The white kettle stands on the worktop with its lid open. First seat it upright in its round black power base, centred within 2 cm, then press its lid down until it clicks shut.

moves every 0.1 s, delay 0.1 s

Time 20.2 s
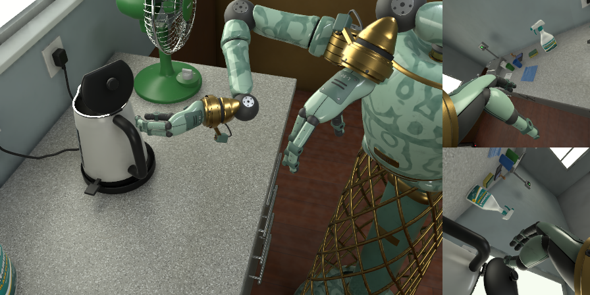C544 R462642415407514533465471411019t513521604i518553606m503554605e511616471 L533608361500600500578500563081t513510603i518411604m503411605e602577354

R498483499486505490500t500504500i500494500m500495500
R496482500486505490500t500504500i500493500m500495500e501496502
R493481502486505490500t500505500i500493499m500495500
R491482504487505490500t499505500i500495499m500495500
R489482505487504491500t499505500m500495500
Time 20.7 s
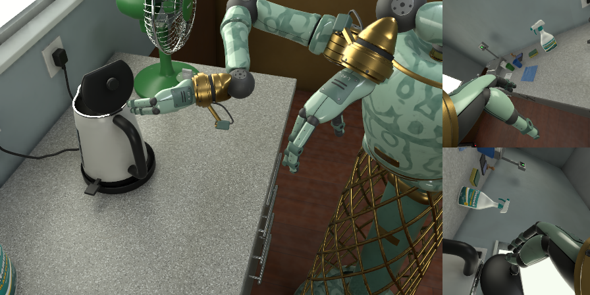C544 R458633415415541534449458425005t513527605i518543606m503546606e512613472 L533608361500600500578500563081t513510603i518411604m503411605e602576353

R487483507488504492500t500505500
R484488512492503495500t500505500
R482493517496501498500t500505500
R482496520t500502500
R483499521t501509496i499493497m500497498
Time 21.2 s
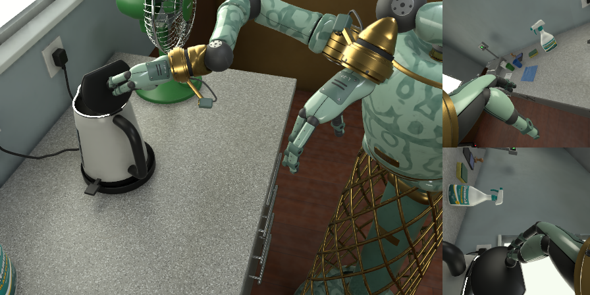C544 R449627421422555531441453434000t512533605i518542605m503542605e514611476 L533608361500600500578500563081t513510603i518411604m503411605e602576353

R483500521t502520491i498486494m501493496
R484500521t503523489i498484493m501492496
R484503520t502513495i499490496m500496498
R485507519t501504499i499496499m499499500
R486512518t501500500i499500500m499501500
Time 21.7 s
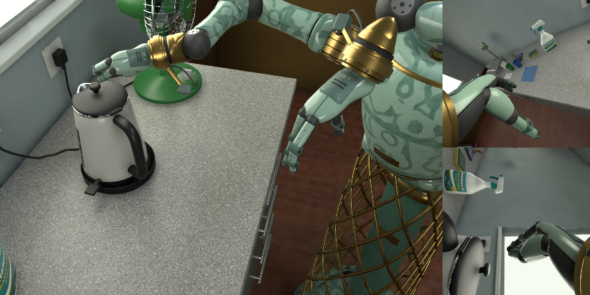C544 R438629434422555531441453434000t512536604i519539605m504540605e517614482 L533608361500600500578500563081t513510603i518411604m503411605e603576353

R487514517500501500500i499501500
R490515513t501501499
R494514509t501503499
R497511505
R499508503m500499500
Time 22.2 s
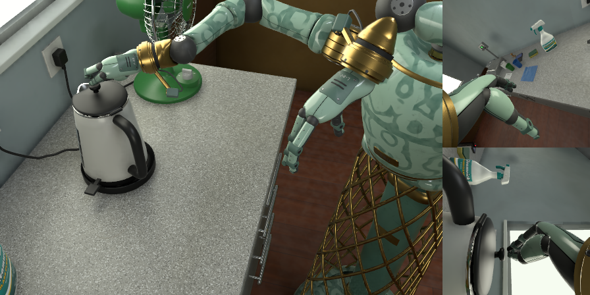C544 R432637440423555531440453435000t512534604i518540605m504541605e517617483 L532608361500600500578500563081t513510603i518411604m503411605e603576353

R500507501t501503499
R500509501t502513494i499493497m500495498
R499511501t505524487i498485492m501491495
R498512501t506529483i497481489m501490494
R498514501
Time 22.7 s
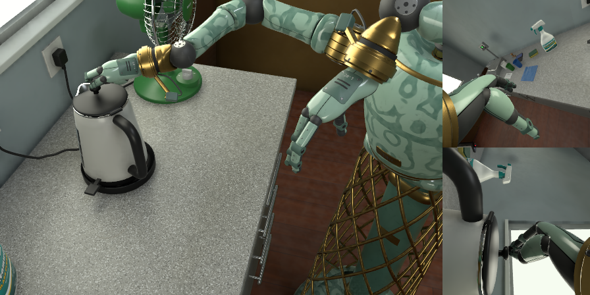C544 R432639440422554531441452435000t511539602i517541605m505541605e516617482 L534608361500600500578500563081t513510603i518411604m503411605e602576354

R497516501t505526485i498480489
R496516501i498479488
hold
Rm501489494
hold
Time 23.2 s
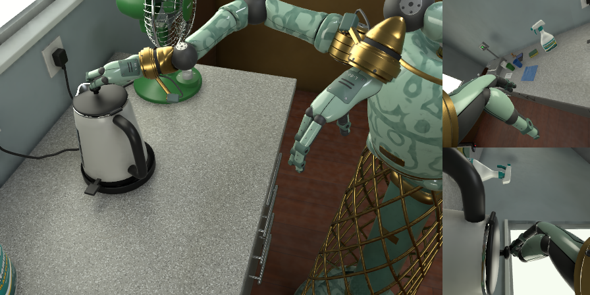C544 R432639441421553531442451435000t511541602i517542605m503541605e516618482 L534608361500600500578500563081t513510603i518411604m503411605e601577354

R495514501t505520488i499481490m501491495
R495509501501500500500t502505497i501496498m499504500
R494501501500500504500t500473504i502526503m499530504
R494490501500500508500t498453502i503544500m499546501
R497478500500500511500t499453501i502543499m500538500
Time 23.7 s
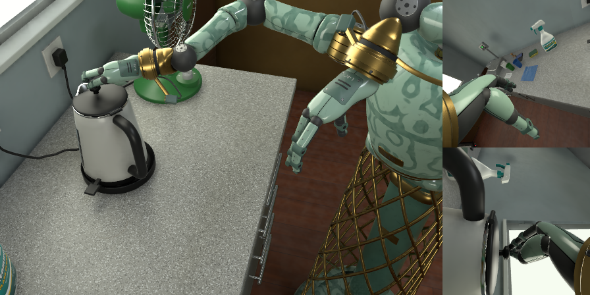C544 R431638441419550531444449435011t510532604i519553608m503558608e516618482 L533608361500600500578500563081t513510603i518411604m503411605e601577354

R512471501499500511500t502460495i499528495
R527468503499500511500t503482496i498511497m501509498
R538470503499500510500t503494498
R540475503499500507500t501501501m500503499
R531483502500500505500m500501499
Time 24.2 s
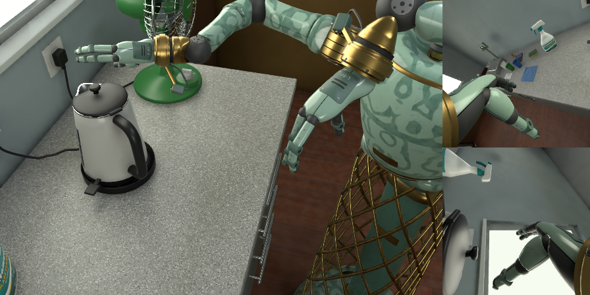C544 R440624442411534530455438436081t512487602i518590604m503589606e521620489 L533608361500600500578500563081t513510603i518411604m503411605e603576353

R519490501500500503500t501502501i500499500
R509496500
hold
hold
hold
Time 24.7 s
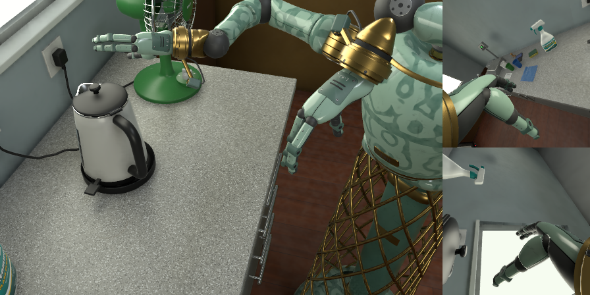C544 R446620442410532530457437436081t513490603i518589604m503590605e525622493 L532608361501600500578500563081t513510603i518411604m503411605e602576353

hold
hold
hold
R502500500
hold
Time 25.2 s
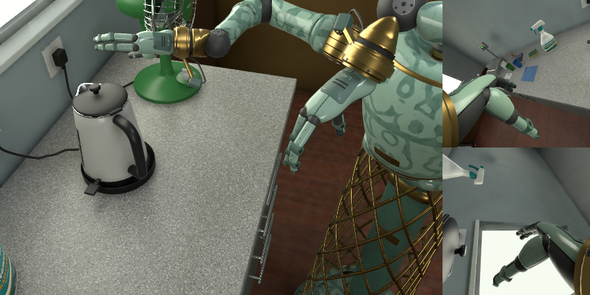C544 R447620442410531530457436436081t513490603i518589604m503590605e525622493 L533608361500600500578500563081t513510603i518411604m503411605e602576353

R502499500
hold
hold
hold
hold
hold
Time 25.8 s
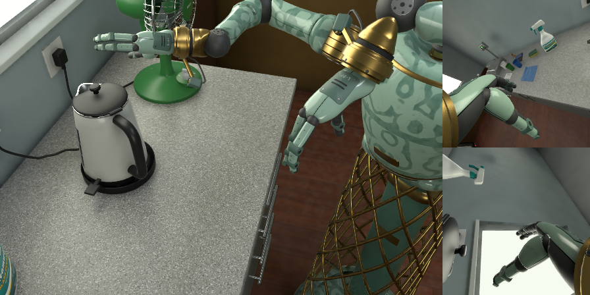C544 R447620442410531530457436436081t513490603i518589604m503590605e525622493 L533608361500600500578500563081t513510603i518411604m503411605e602576353

hold
hold
hold
hold
hold
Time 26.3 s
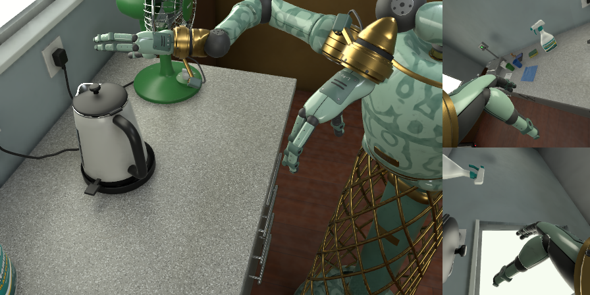C544 R447620442410531530457437436081t513490603i518589604m503590605e525622493 L532608361500600500578500563081t513510603i518411604m503411605e602576353

hold
hold
hold
hold
hold
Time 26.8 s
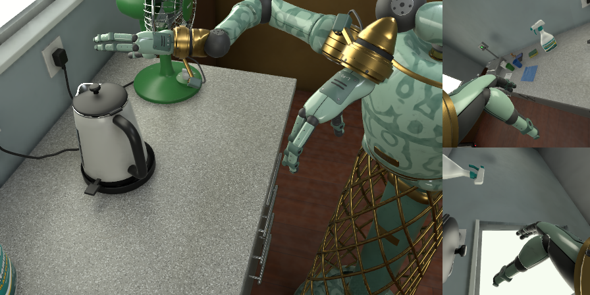C544 R447620442410531530457437436081t513490603i518589604m503590605e525622493 L532608361500600500578500563081t513510603i518411604m503411605e602576353

done
